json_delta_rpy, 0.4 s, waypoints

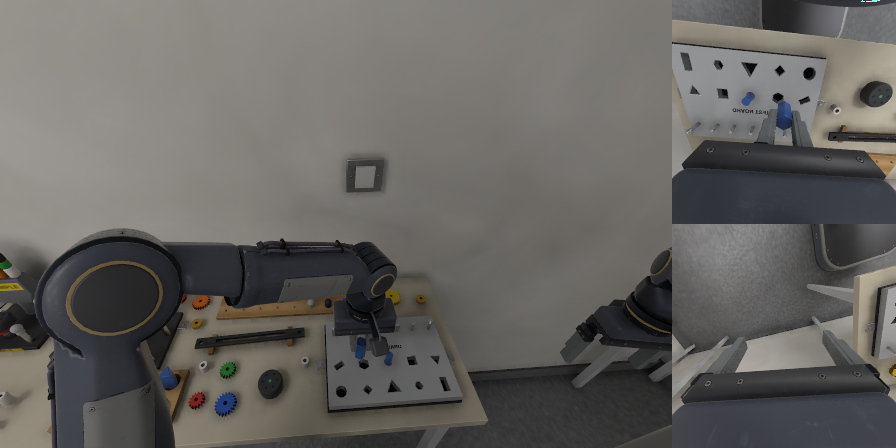R 268 -527 152, 0 0 -100, 19 98 0, 110. L 357 -90 114, 0 1 -100, 2 100 1, 20. Base. Camera 59 -10 658, 79 -7 -60, -9 -100 0

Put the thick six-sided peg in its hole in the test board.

{"right": {"position": {"x": 0.0, "y": 0.8, "z": 0.2}}, "left": {"position": {"x": 1.4, "y": -13.3, "z": -32.0}, "rotation": {"roll": -0.3, "pitch": -0.2, "yaw": 0.0}, "grip": 0.00}, "base": {"forward": 0.2, "left": -0.2, "turn_left": 0.0}}
